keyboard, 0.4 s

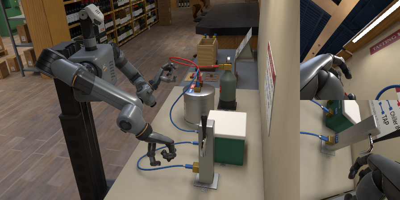R -2 638 806, 13 91 -39, 88 7 46, 18, tips 17 23 107, 26 70 109, 6 44 75, -13 40 66. L 102 527 1456, 100 1 -4, -2 89 -45, 18, tips 17 -23 108, 26 -70 109, 6 -44 75, -13 -40 67. Base. Camera 872, -4 42 90, 100 9 0

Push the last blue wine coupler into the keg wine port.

R> x1 L> a2 f4 w6 i15 q2 l6
